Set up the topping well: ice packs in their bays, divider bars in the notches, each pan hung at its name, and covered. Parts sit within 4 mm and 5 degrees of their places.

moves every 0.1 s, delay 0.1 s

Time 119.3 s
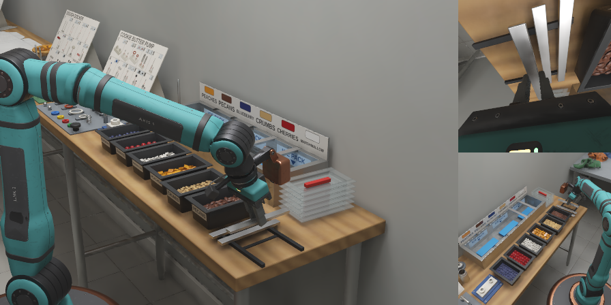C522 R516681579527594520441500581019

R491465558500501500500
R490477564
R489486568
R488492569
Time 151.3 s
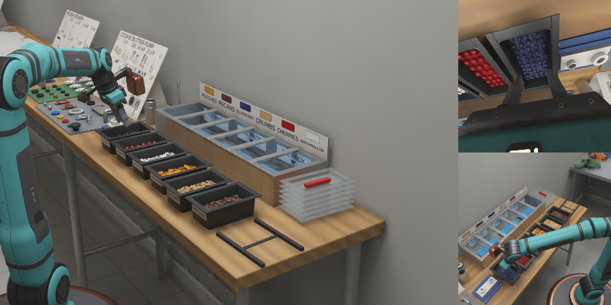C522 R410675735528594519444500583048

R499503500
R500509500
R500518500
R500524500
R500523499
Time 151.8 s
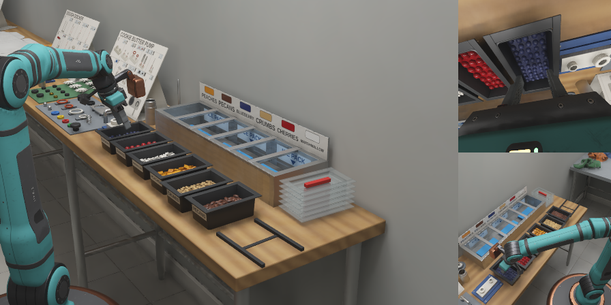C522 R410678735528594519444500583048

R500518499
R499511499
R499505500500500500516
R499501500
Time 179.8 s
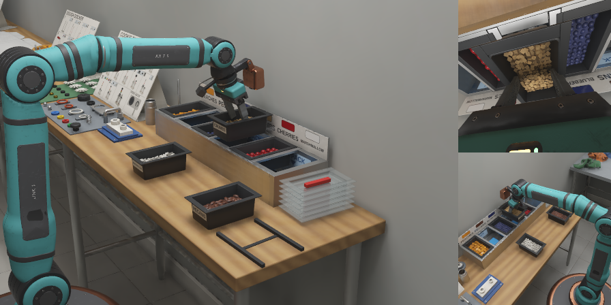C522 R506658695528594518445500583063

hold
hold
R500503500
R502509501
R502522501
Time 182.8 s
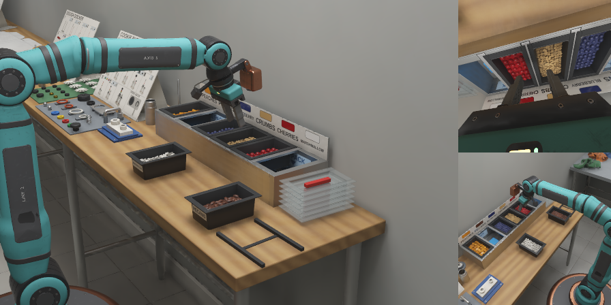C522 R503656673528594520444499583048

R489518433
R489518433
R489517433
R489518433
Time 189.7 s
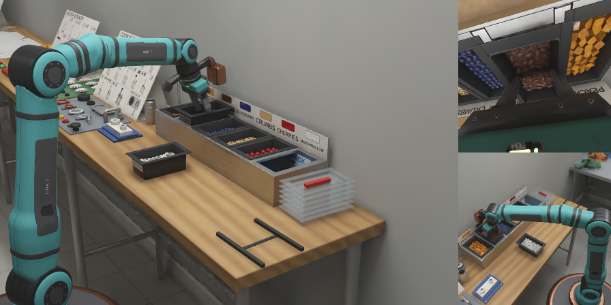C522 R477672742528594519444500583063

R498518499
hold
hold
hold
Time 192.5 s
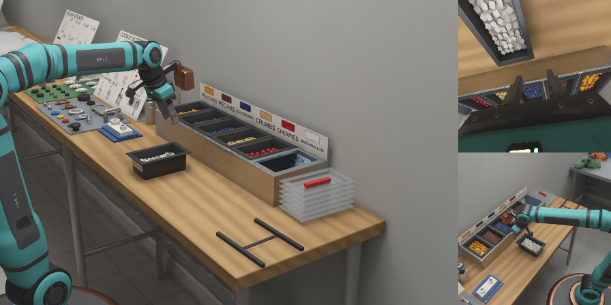C522 R451663703529594519444500583048

R476525454
R484521465
R492517477
R499511489
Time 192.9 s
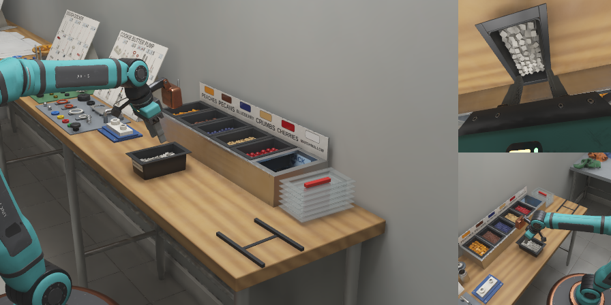C522 R443672687529594520444500583048

hold
hold
hold
R499499500
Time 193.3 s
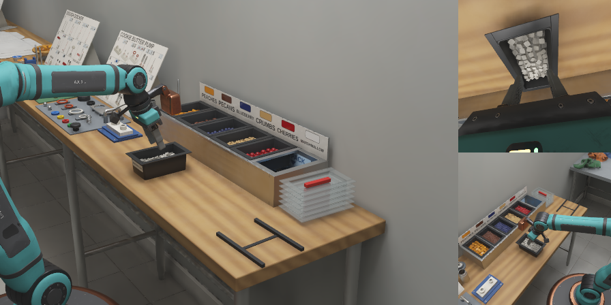C522 R443675685528594519444500583048

hold
R499500500
R500504500
R500509500
R500518500
R500523500499500500500
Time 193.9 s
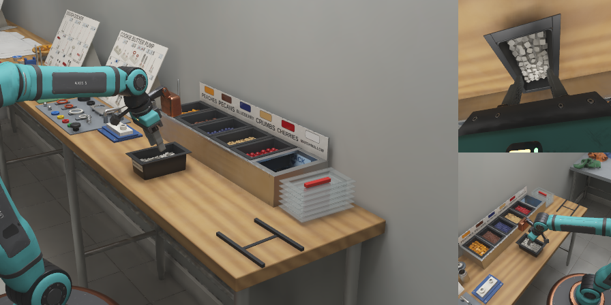C522 R444677684528594519444500583048

R499523501
R499518501
R499511501
R499506500500500500516
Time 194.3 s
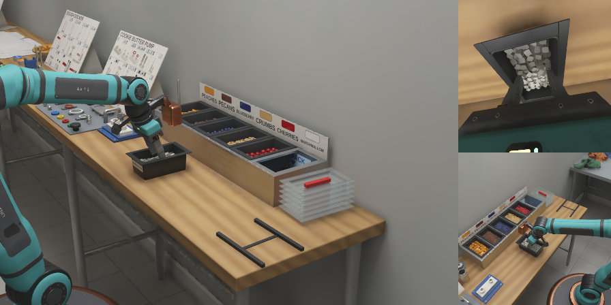C522 R444684685528594518444501583048

hold
hold
hold
R499498500500500500508
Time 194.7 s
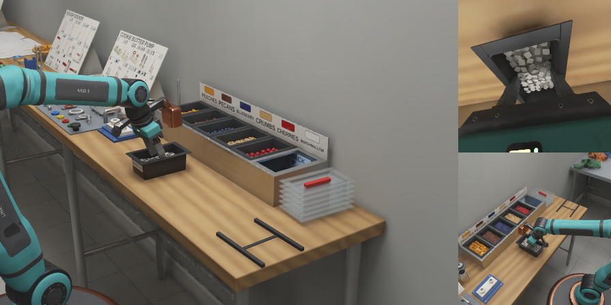C522 R444685685528594518444501583061

R499493500
R499484500
R501468499
R505455497
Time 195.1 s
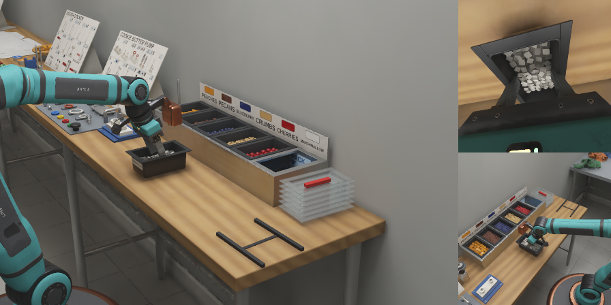C522 R444683685528594518444501583063

R515446494
R526445489
R539451484
R548461480
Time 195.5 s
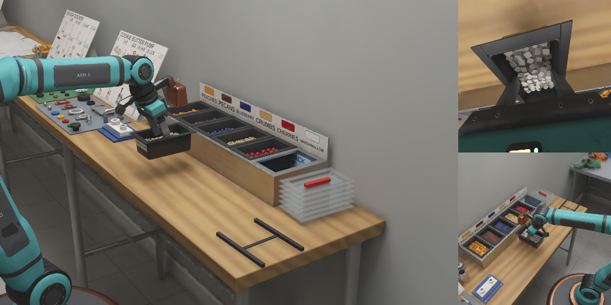C522 R451664681528594518444500583063

R556474477
R560484476
R562491475
R562496474
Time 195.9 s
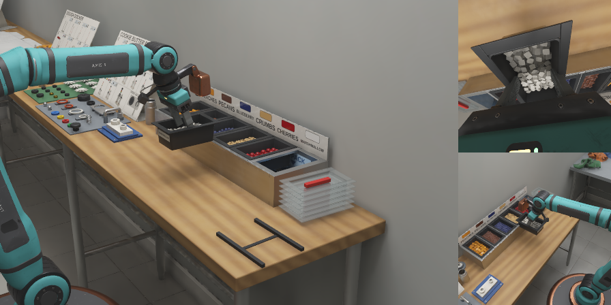C522 R471657674528594519444500583063

R562498473
R563499473
R563499474
R563499474500500499500
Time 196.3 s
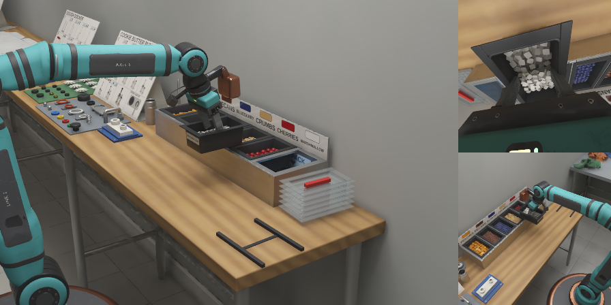C522 R493657665528594519444500583063

R563499474
R562499473
R562500473
R562500475
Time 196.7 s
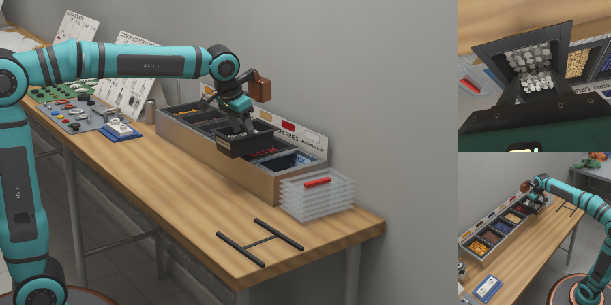C522 R512657657528594519444500583063

R560500477
R555501480
R543501487
R530501493
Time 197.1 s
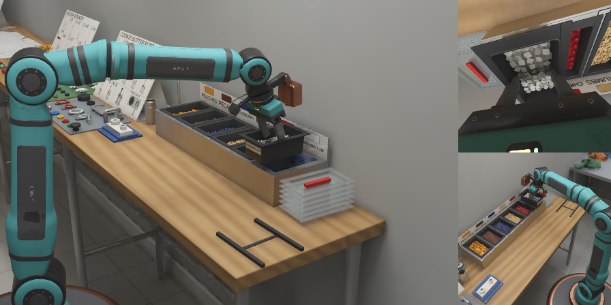C522 R532658650528594519444500583063

R515500497
hold
hold
R499497500
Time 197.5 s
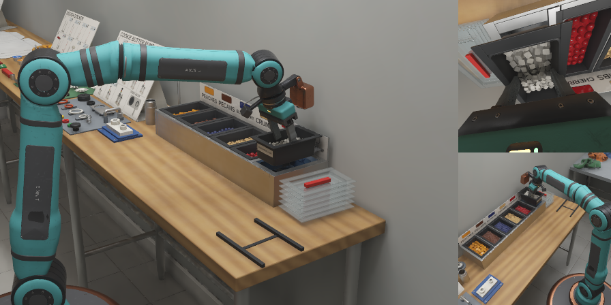C522 R538659649528594519444500583063

hold
hold
hold
R500502500
R502509501
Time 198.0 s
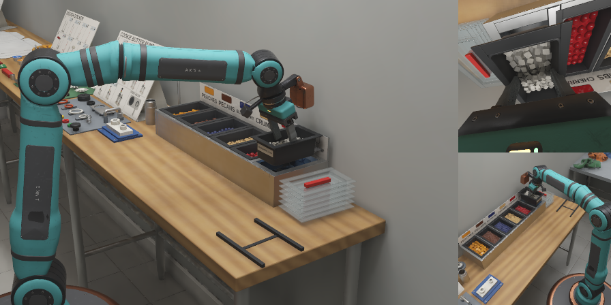C522 R538659649528594518444500583063

R502522501
R500532501501500500500
R498537500
R498535499
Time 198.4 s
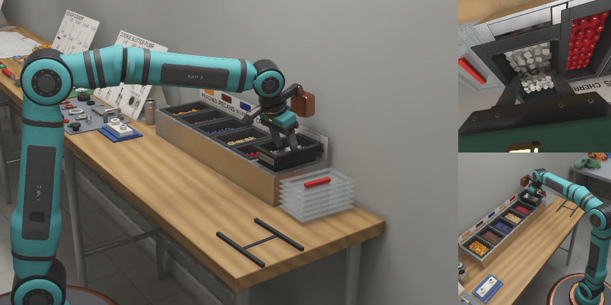C522 R539667649528594519444500583063

R498527499
R499517499
R499508500
hold
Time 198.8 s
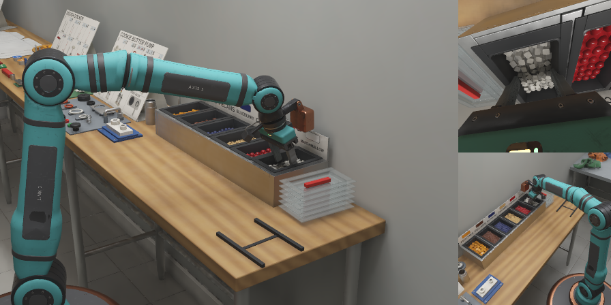C522 R539676649528594519444500583063

hold
hold
R499499500500500500490
hold
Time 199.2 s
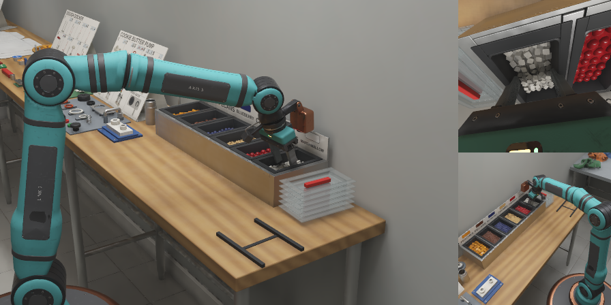C522 R539677649528594519444500583063

R498499500501500500500
hold
R498495499
R499490499
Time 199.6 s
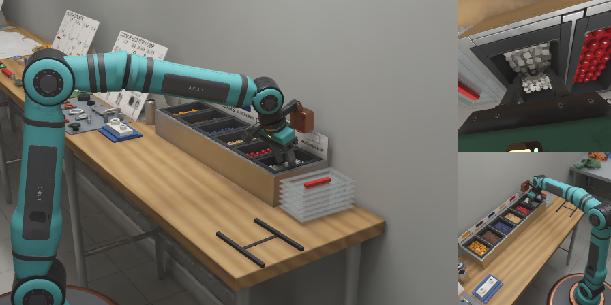C522 R539677649528594519444500583053

R499478498
R499465497
R501456491500501500500
R504454480500502500500
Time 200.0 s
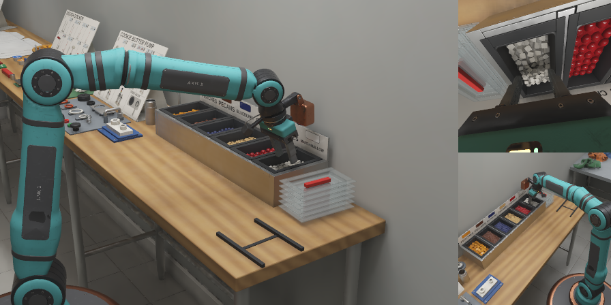C522 R539669649528594519444500583053

R510463467500503500500
R516477456500503500500
R522493449500503500477
R526506446500503500500
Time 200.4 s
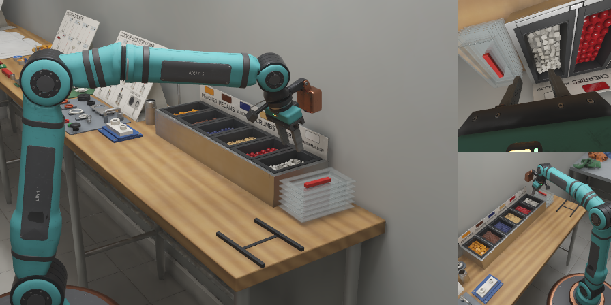C522 R543658638529594519447500585053

R528514449500503500500
R527519455499503499500
R523520466
R516519479
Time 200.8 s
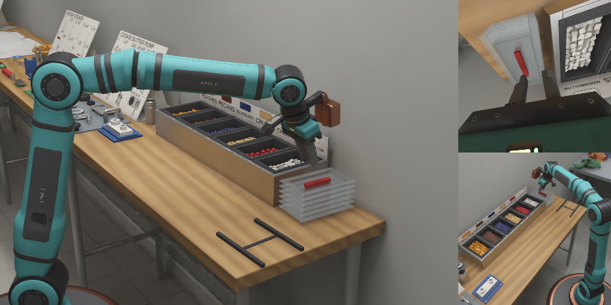C522 R553664620530594517450500587030

R509513490500501500500
hold
hold
hold
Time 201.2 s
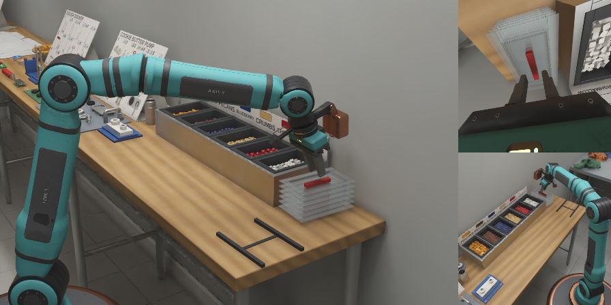C522 R556668617529594517451500587030

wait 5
R499501500
R500505500
R500512500499500500500
R500516500
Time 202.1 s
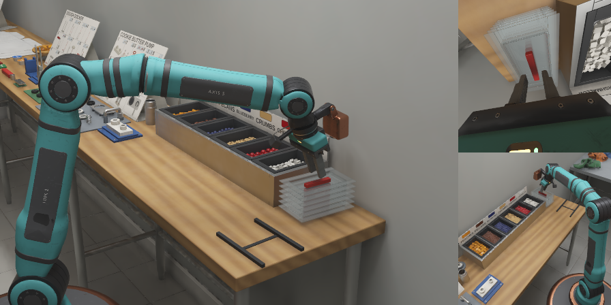C522 R556670617530594517451500587030

R499515500
R499511499
R498507499
hold
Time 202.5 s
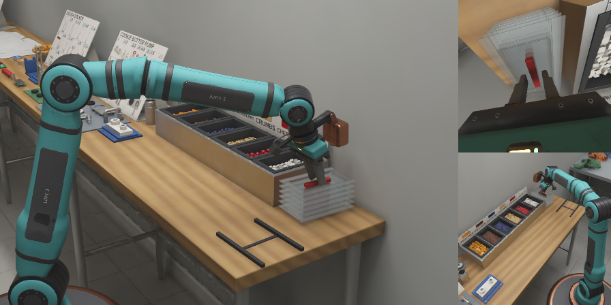C522 R556674617529594516451500587030

hold
hold
R499499500500500500477
hold
hold
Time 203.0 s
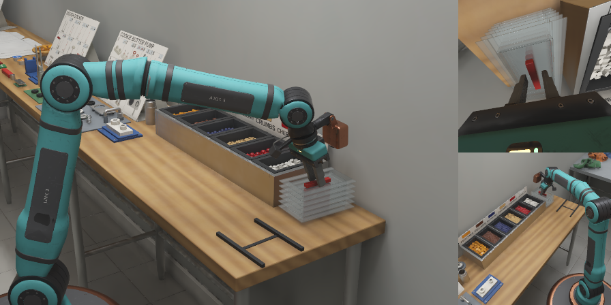C522 R556675617529594516451500587024

R499498499
R499495499
R499489499
R495481502
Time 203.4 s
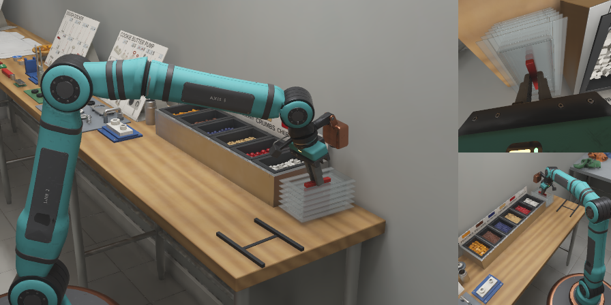C522 R556675617529594516451500587013

R489472507500499499500
R480470517500498499500
R470474530500497500500
R465484542501497500500
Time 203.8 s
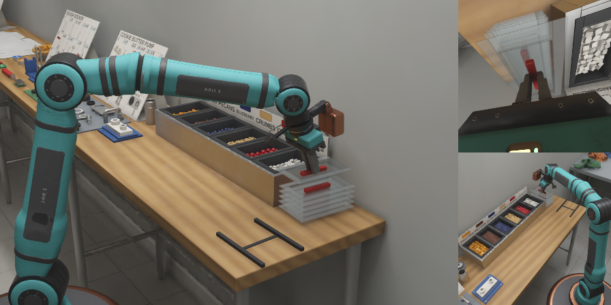C522 R551666622530594517449501586013

R465493550501496500500
R468500552501496500500
R473503551
R480505544501498500500
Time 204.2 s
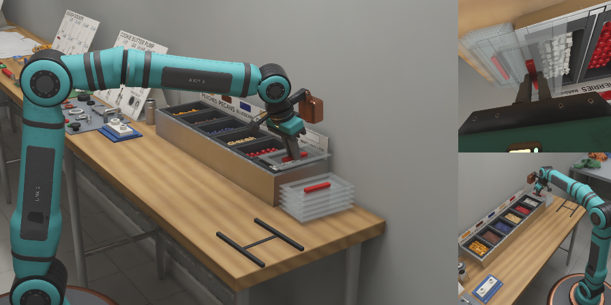C522 R541665637529594518446501584013

R488504533501498500500
R494503520
hold
hold
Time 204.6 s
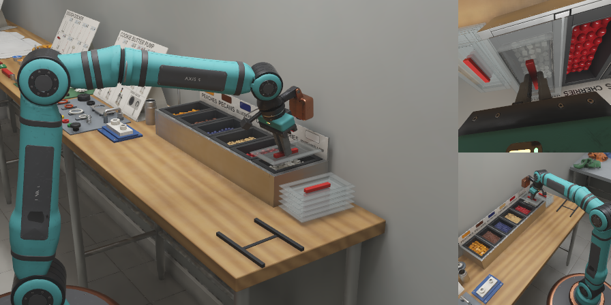C522 R538667648528594519444500583013

hold
hold
R501501501
R502504502499500500500
R503509502
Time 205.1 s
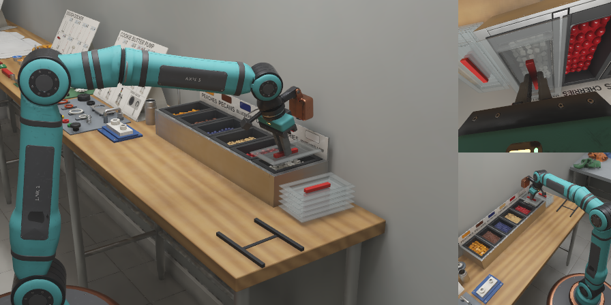C522 R538668649528594519444500583013

R501512501
R500512500
R499510499
hold
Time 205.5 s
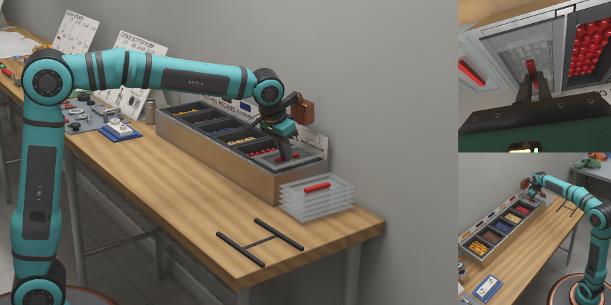C522 R539671649528594518444500583013

R498502499
hold
hold
hold
R499499500500500500513
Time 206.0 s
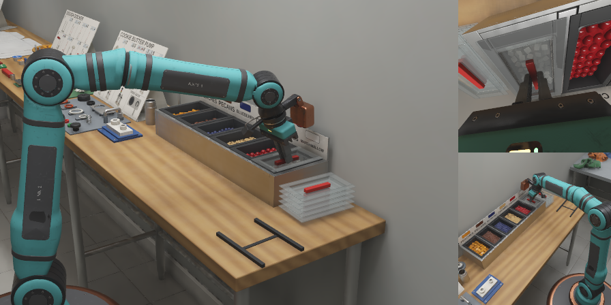C522 R539673649528594518444500583013

hold
hold
hold
R499497499
R499492499
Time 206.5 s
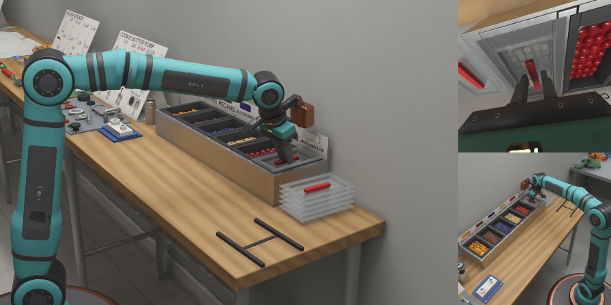C522 R539673649528594518444500583026

R499485498
R500477492500501500500
R503473483
R509478468500502500500
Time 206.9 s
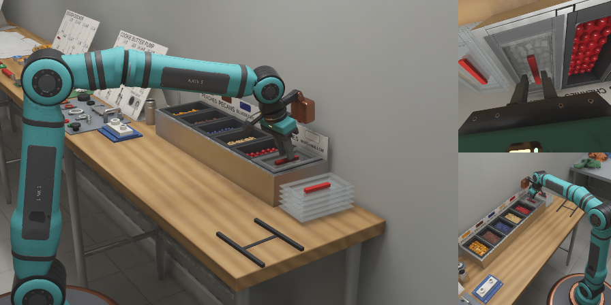C522 R539667647528594518445500583026

R516488455500503500504
R522501446500504500500
R526510444500504500500
R528515448500503499500
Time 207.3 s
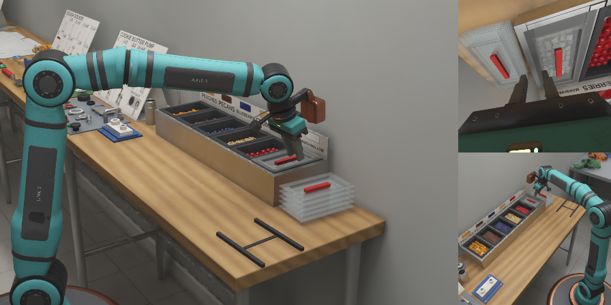C522 R545665633528594518448500585030

R527515454500503499500
R523513467
R517510479
R509505491
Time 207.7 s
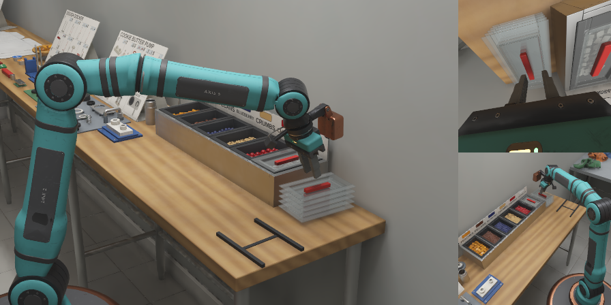C522 R554670619529594517450500587030

R504502496
hold
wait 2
R499501500
R500505500
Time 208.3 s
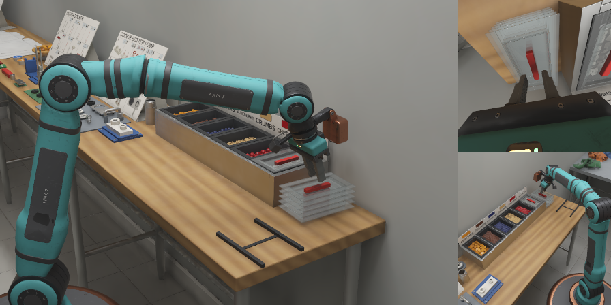C522 R556672617530594517450500587030

R500512500
R500516500500501500500
R499516500
R499511500
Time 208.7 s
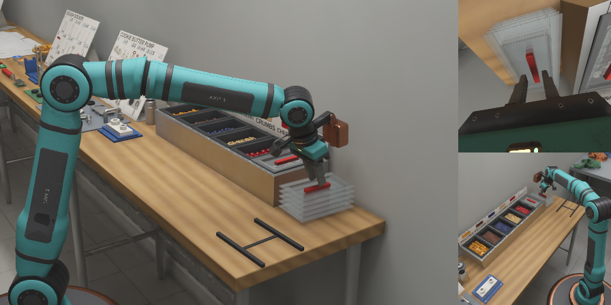C522 R556675617530594517450500587030

R498506500
R498503499
hold
hold
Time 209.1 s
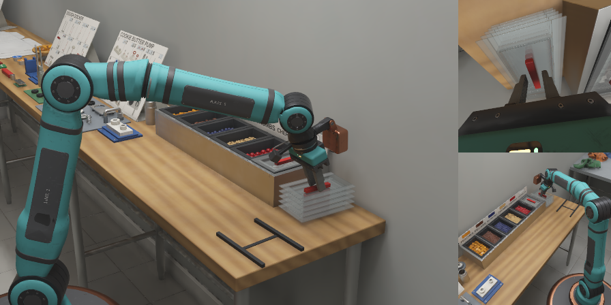C522 R556679617530594516451500587030

R499499500500500500477
hold
hold
hold
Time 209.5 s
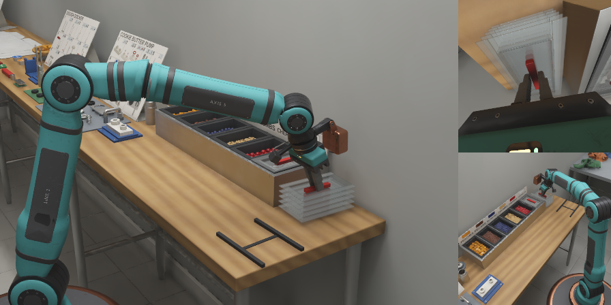C522 R556679617530594516451500587013

R499497499
R499491499
R498483500
R492469505500499500500
